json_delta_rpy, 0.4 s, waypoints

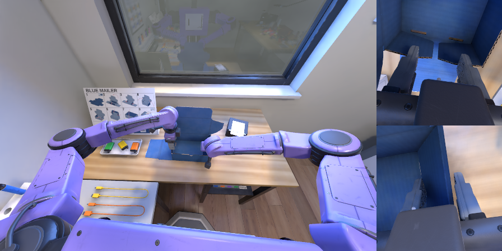R 506 -76 50, 50 1 -86, 3 -100 1, 42. L 495 126 86, 0 0 -100, -100 -3 0, 57. Base. Head 5 50. Camera 123 7 684, 64 6 -76, 9 -100 0

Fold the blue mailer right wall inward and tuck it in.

{"right": {"position": {"x": 5.1, "y": 0.5, "z": -8.0}, "rotation": {"roll": 0.0, "pitch": 0.5, "yaw": 0.0}, "grip": 0.42}, "left": {"position": {"x": 2.2, "y": 0.2, "z": -9.1}, "rotation": {"roll": -0.1, "pitch": 0.2, "yaw": -0.1}, "grip": 0.65}, "base": {"forward": 0.1, "left": 0.0, "turn_left": 0.0}, "head": {"pan": 0.0, "tilt": 0.1}}
